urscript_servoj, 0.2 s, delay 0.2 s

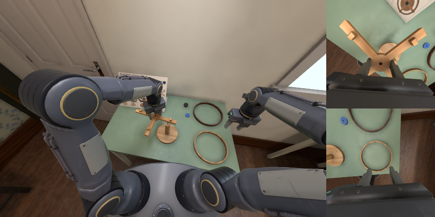R joints -13 -4 -32 115 -24 63 3, 313 -370 260, 0 0 -100, -21 -98 0, 51. L joints -45 33 -21 100 -8 58 56, 416 35 227, 0 0 -100, 41 -91 0, 52. Torso joints 556. Base. Camera 47 -3 763, 62 -1 -79, -2 -100 0
servoj([-0.2257, -0.0785, -0.5612, 2.0102, -0.4181, 1.1071, 0.0453]) # right
rq_move(136) # right
servoj([-0.7922, 0.5837, -0.3591, 1.7488, -0.1410, 1.0077, 0.9791]) # left
rq_move(134) # left
set_torso([0.556])
set_base([0.000, 0.000, 0.0000])

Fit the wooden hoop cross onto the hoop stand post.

servoj([-0.9106, 0.7124, -0.3414, 1.6641, -0.0732, 1.0100, 1.2218]) # left
rq_move(157) # left
